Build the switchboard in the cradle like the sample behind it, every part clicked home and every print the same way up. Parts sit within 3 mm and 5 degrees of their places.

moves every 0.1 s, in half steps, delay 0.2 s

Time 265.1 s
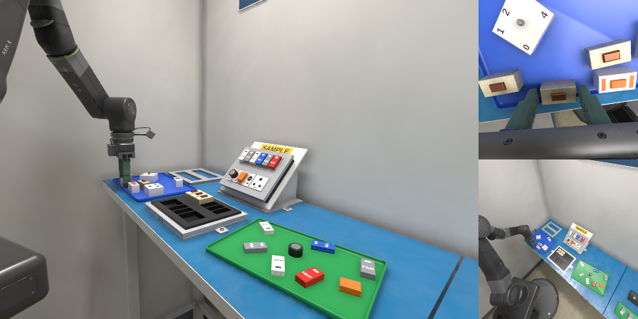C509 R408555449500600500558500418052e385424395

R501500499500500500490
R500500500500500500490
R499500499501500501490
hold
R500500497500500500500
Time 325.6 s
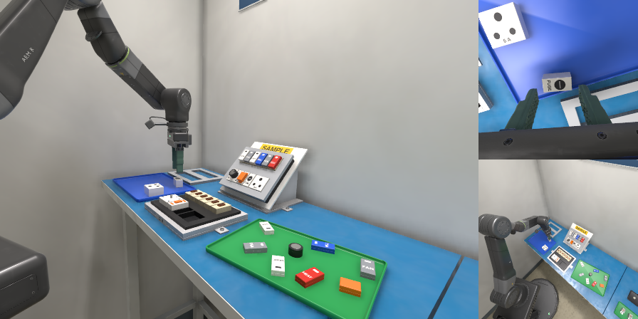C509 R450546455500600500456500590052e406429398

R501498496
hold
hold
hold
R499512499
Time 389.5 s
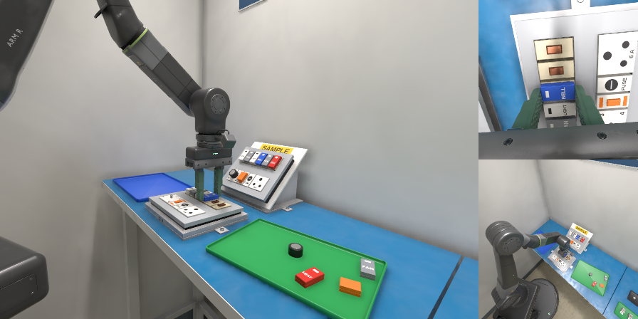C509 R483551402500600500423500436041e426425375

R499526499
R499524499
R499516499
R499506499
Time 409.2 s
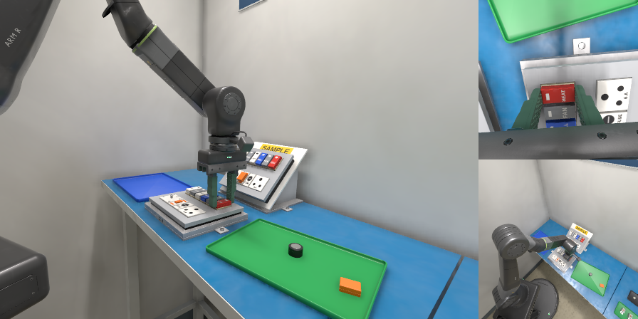C509 R492551391500600500424500435041e431426371

R499498499500500500509
hold
hold
hold
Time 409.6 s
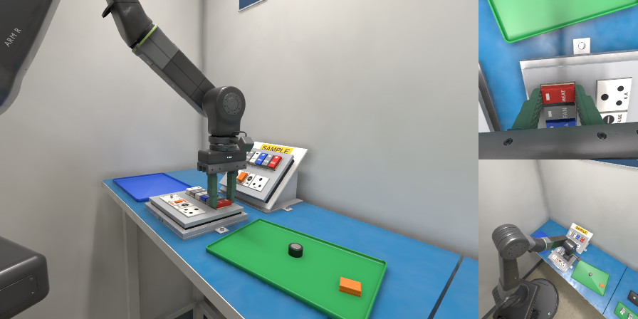C509 R492551391500600500424500435041e431426371

hold
R497496497
R498480496500502500500
R508466488500506500500
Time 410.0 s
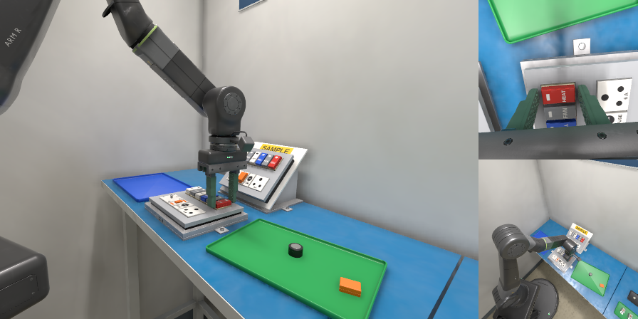C509 R493551391500600500424500435050e431426371

R530468460501516499500
R554482430500528500500
R571492414500538500500
R577498408500546500487
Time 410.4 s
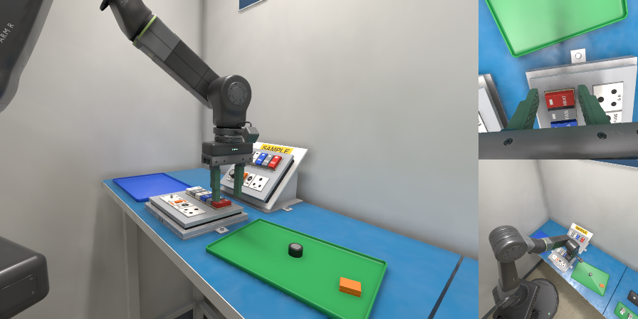C509 R497545385500600500418500442050e430424367

R577498408499550499500
R575498406499550499500
R575498406499550499500
R577500405500550500500
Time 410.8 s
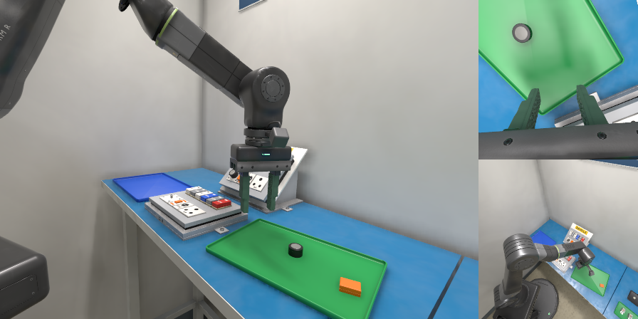C509 R512545368500600500405500469047e440428359

R577500408500550500500
R575502409499548499500
R567510418499548499500
R558518429500546497500
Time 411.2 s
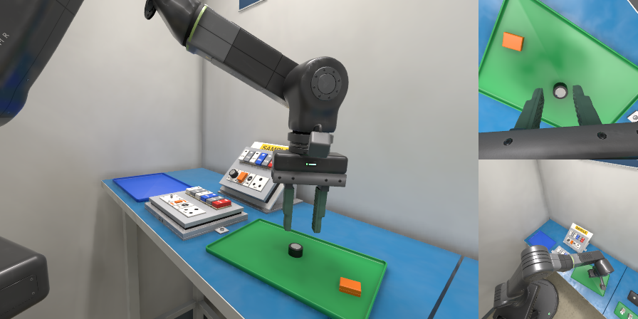C509 R531545345499600500401499511037e452435350

R541520448500534497500
R524516467499522499500
R510508485500510500500
hold
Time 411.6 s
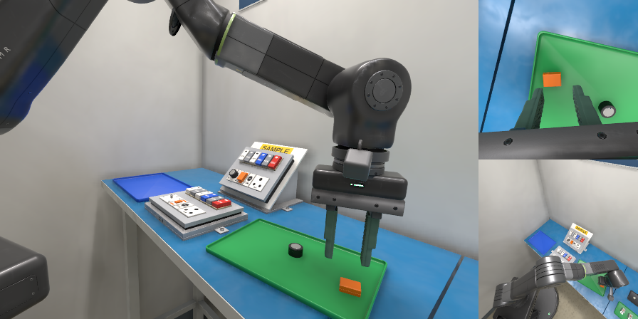C509 R542548332500600500407500537037e461444343

hold
R499498501499500499500
hold
hold
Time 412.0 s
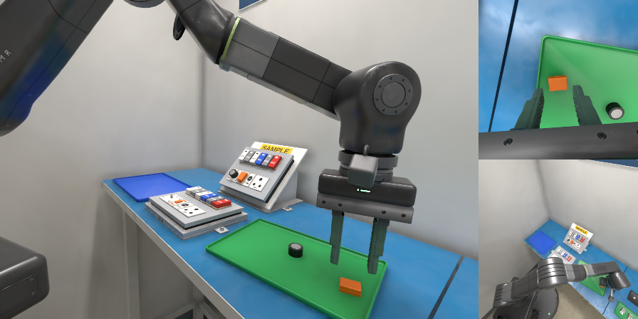C509 R543549330500600500409500542037e463446342

R497512500
R497526500
R499534499
R499532499
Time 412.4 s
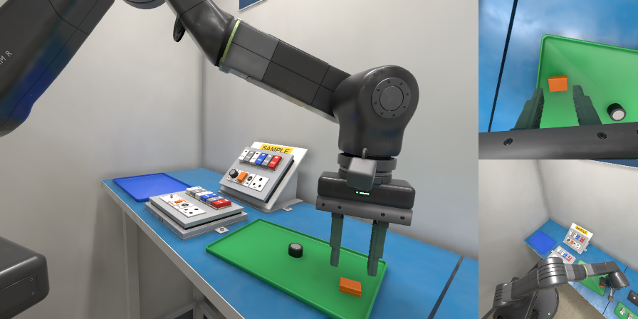C509 R544551330500600500409500542037e463447342

R497522500
R497510500
hold
hold
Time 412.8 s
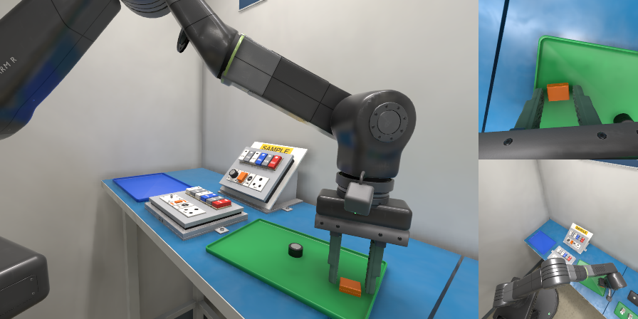C509 R544557330500600500409500542037e465449342

R497498500500500500463
hold
hold
hold
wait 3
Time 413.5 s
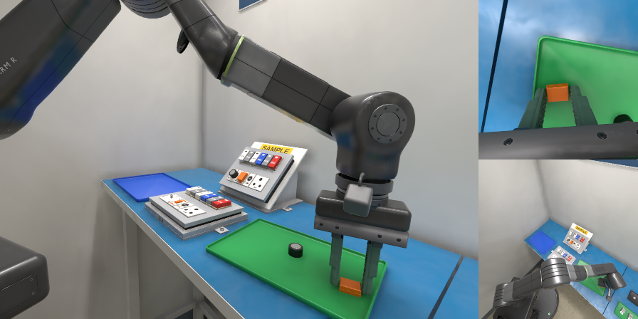C509 R543558330500600500409500542027e465450342

hold
R500472500
R496444502501498499500
R482432511501492499500
R465438525500486500500
R441458549499476501500
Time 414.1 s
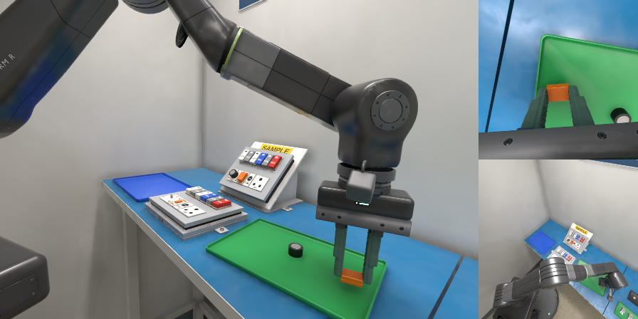C509 R544552330501600500409500541027e463447342

R415480569499466501500
R402494577500462500500
R401496578501462501500
R401498578501462501500
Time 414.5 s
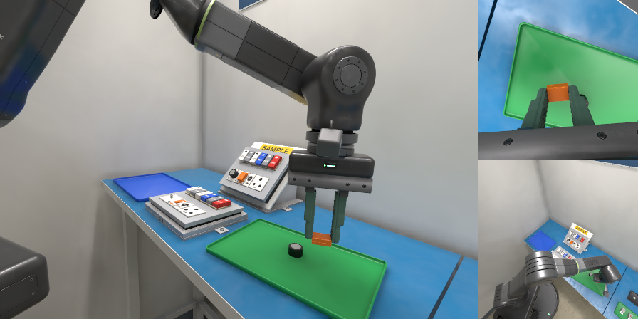C509 R532543340500600500403501525027e452436347

R400500579500460500500
R400500580500460500500
R401498578501462501500
R401498578501462501500
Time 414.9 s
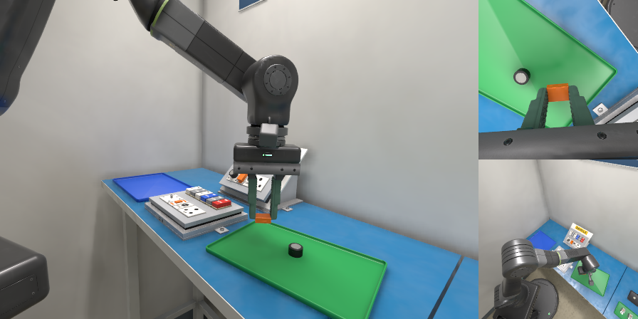C509 R513543355501600500400501500027e438426354

R401498578500462500500
R400498580500462500500
R401500578500462503500
R411504570501462501500
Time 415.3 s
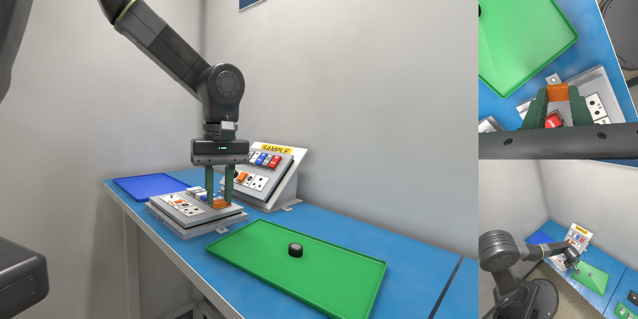C509 R492543372501600500404501470027e424419360

R421508561501464501500
R443512546501472501500
R463516529500482500500
R484510512
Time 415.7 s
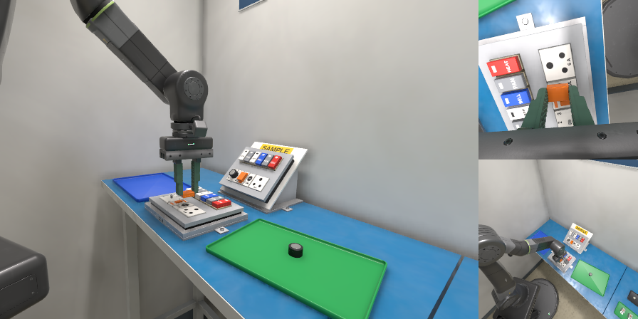C509 R472544388501600500417501445027e414416365

R495502503
R499500499501500501500
hold
hold
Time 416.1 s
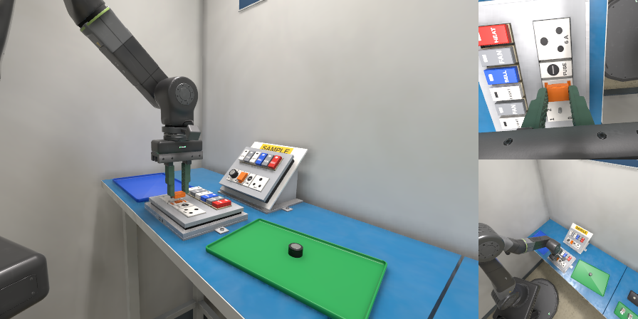C509 R466546394501600500423500436027e412416368

R500506500
R500512500
R499512501
R497510500
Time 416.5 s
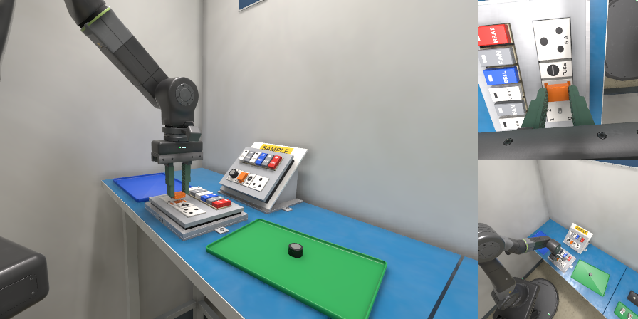C509 R466547394500600500424500436027e413416368

R499510499
R499510499
R499512499
R499518499
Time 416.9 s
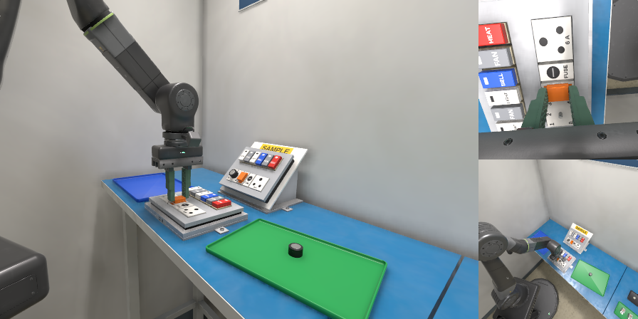C509 R466549394500600500424500436027e415418369

R499524499
R499528499
hold
hold
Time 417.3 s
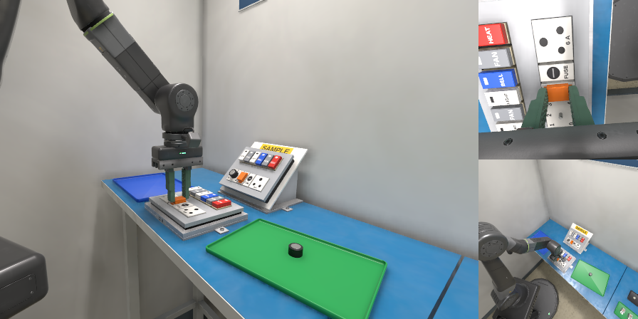C509 R466550394500600501424501435027e415418370

R499516499
R499506499
R499500499
R499496499
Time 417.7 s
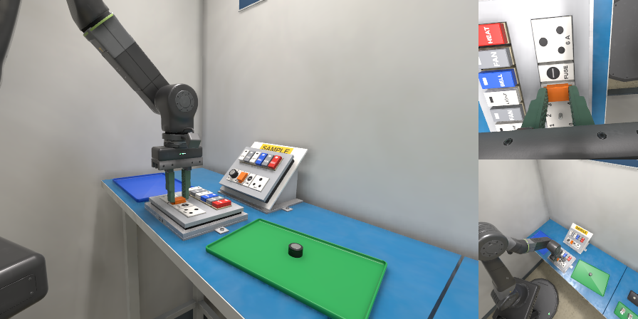C509 R466550394500600501424501435027e415418370

hold
hold
hold
R499506499
R499512499
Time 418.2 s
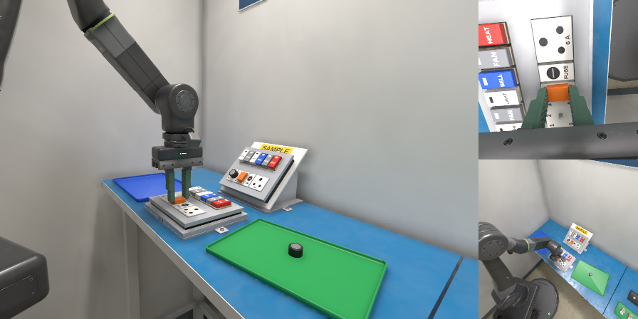C509 R466550394500600500424500436027e415418369

R499506499
R499500499499500501510
R499498499
hold
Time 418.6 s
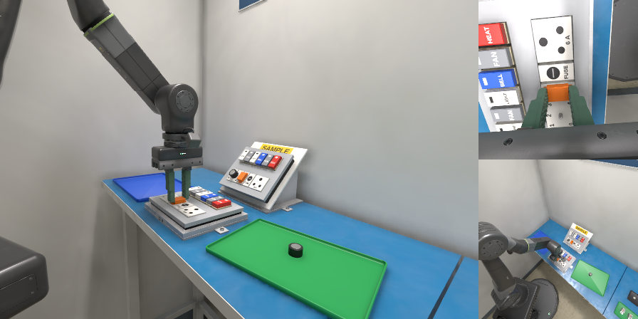C509 R466550394500600500424500435027e415418370

hold
R500496497
R505482494
R519468488
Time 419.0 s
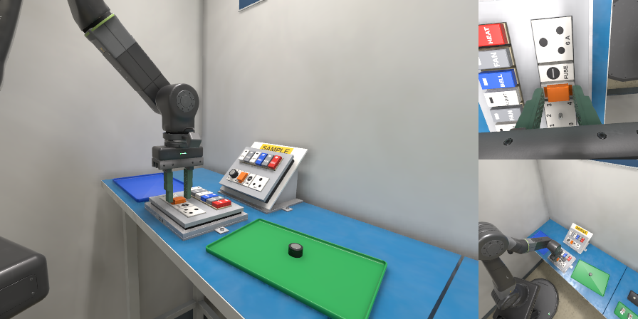C509 R466550394500600500424500435037e415418370

R555472466
R589486442
R606496429
R610498427
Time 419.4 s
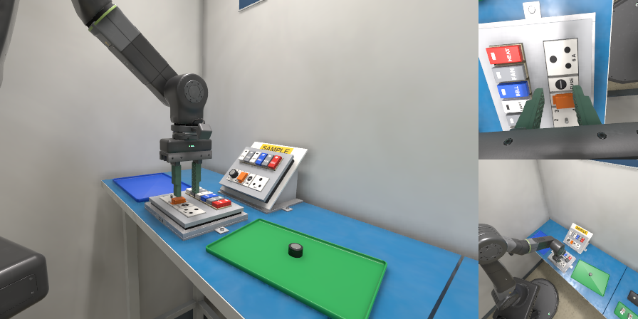C509 R474545388500600500424500435037e415417366

R610498427500500497500
R609500428
R609500428
R608500430
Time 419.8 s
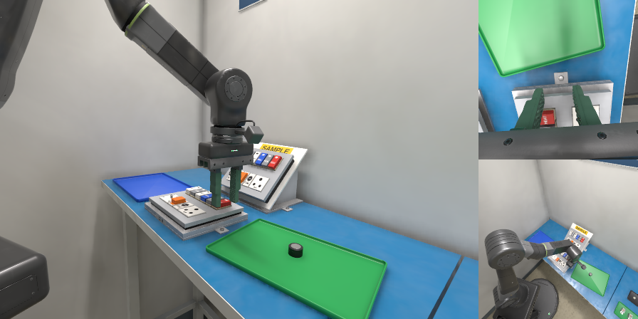C509 R498544373500600501424500436037e429422361

R601506435
R589514442
R565516457
R541514472
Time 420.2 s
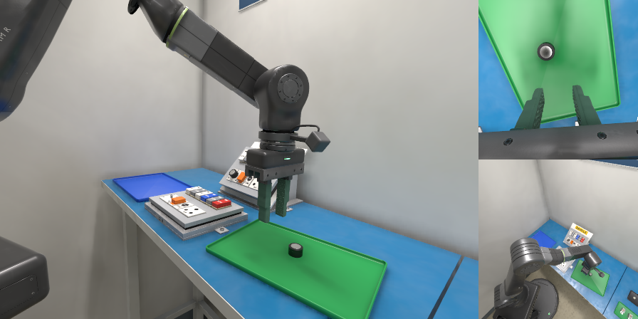C509 R521546358500600500424500436037e445431356

R518508486
hold
R497498500
hold
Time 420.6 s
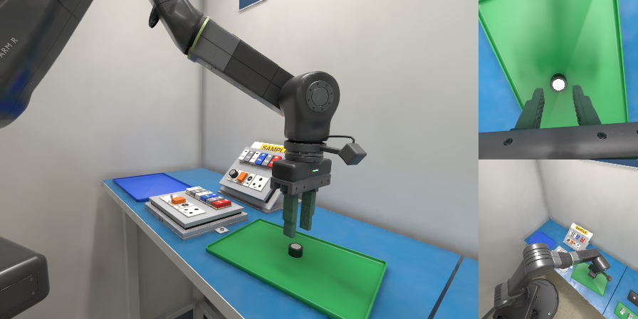C509 R529549353500600500424500435037e453437353

hold
hold
R497512500
R497524500
R499534499
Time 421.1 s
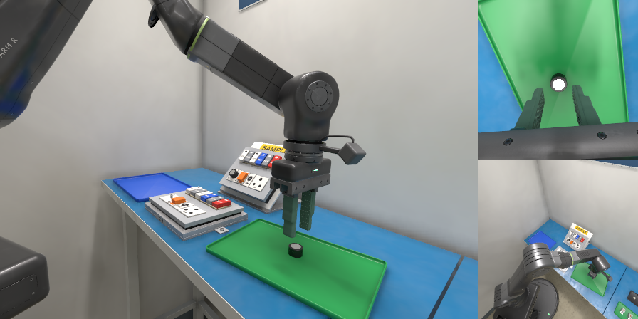C509 R529549353500600500424500435037e453437353

R499534499
R497528500
R497518500
R497510500
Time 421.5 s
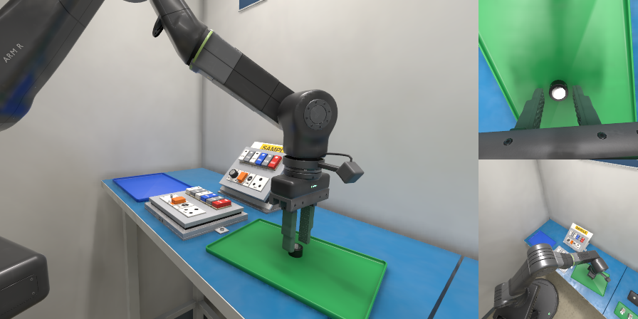C509 R529555353500600500424500436037e455440354

R499502499
hold
R499496499500500500463
hold
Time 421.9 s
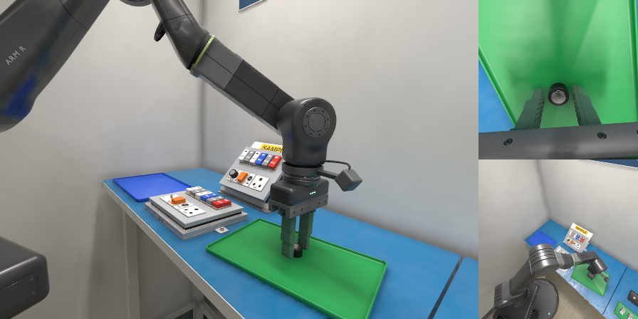C509 R529558353500600500424500435037e457441354

hold
hold
hold
hold
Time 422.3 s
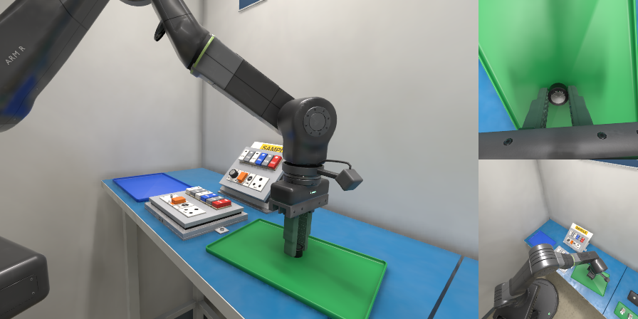C509 R529558353500600500424500435024e457441354

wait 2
R497474500
R496448502
R484434509
R466436520
R437456540
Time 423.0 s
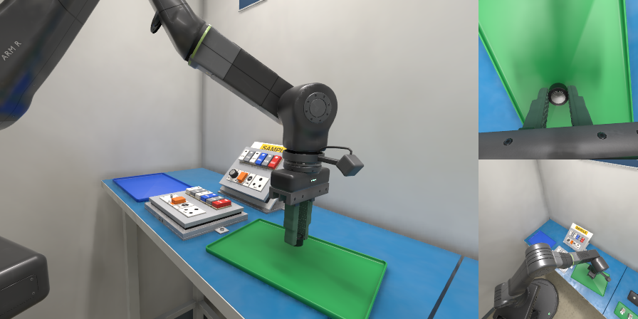C509 R529551353500600500424500435024e454438354

R414478557
R400492567
R398496570
R396500568
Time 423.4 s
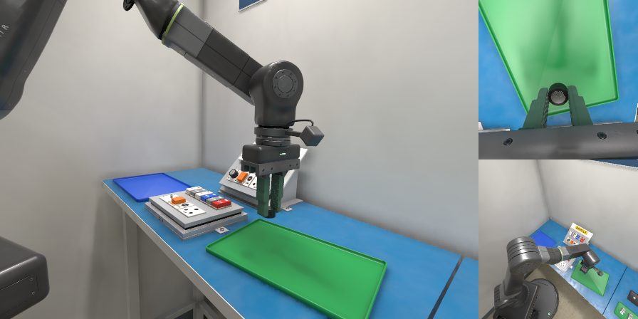C509 R514543363501600500424500436024e442429356

R396500568
R396498568
R396498568
R396498568
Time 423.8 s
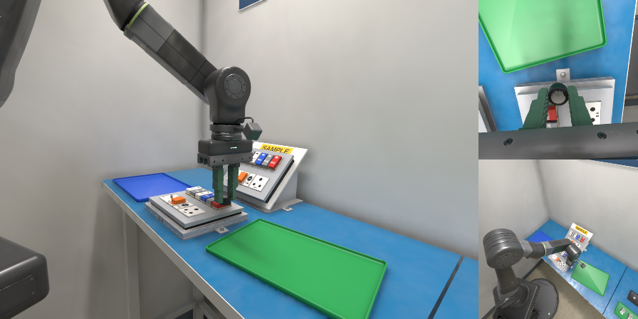C509 R495543376501600500424500436024e428421362

R398500570
R406502564
R420506554
R441514539
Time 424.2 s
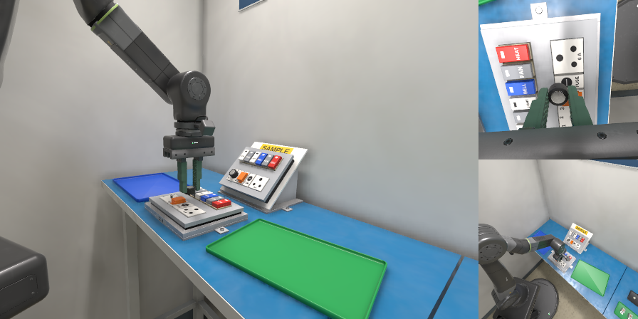C509 R471543393501600500424500435024e415417366

R463516523
R482510511
hold
hold
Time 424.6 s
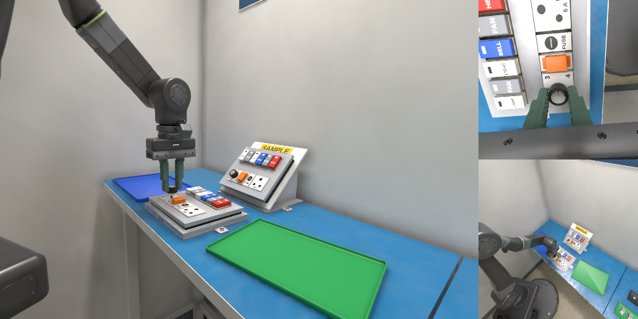C509 R460546401500600500424500436024e409416370

hold
R500504500
R500508500
R500510500
R499510499
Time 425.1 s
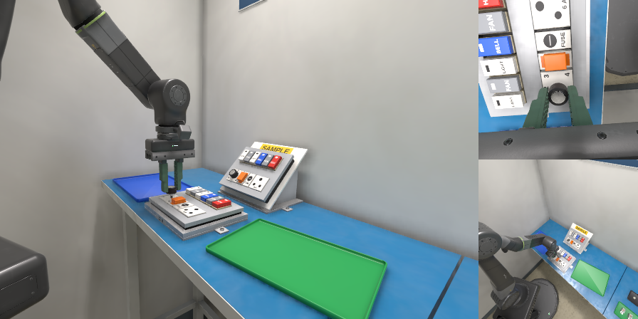C509 R459547401500600500424500436024e409416371

R499512499
R499516499
R499516499
R499518499
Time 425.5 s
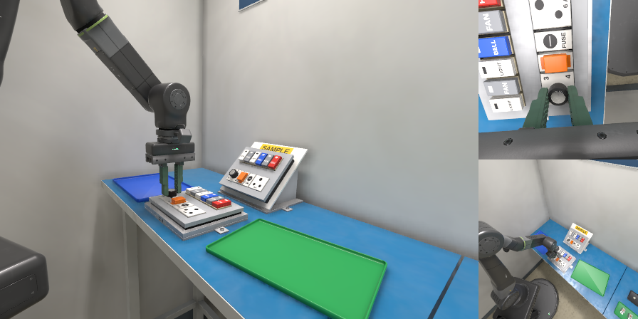C509 R460549401500600500424500435024e411417372

R499524499
R499526499
hold
hold
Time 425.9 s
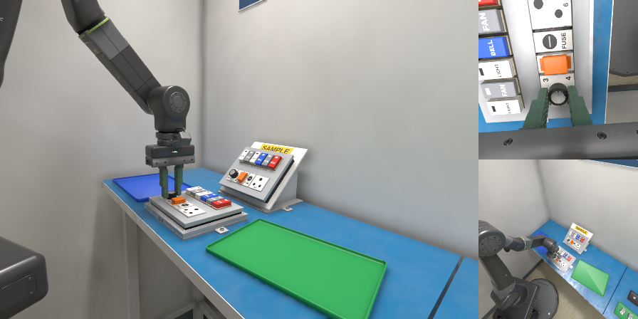C509 R460550401500600500424501435024e412418373

R499516499
R499506499
R499500499
R499496499
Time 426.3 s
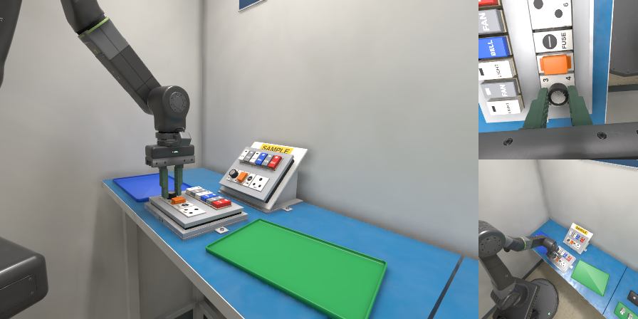C509 R460550401500600501424501435024e412418373

hold
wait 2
R499506499
R499512499
R499506499
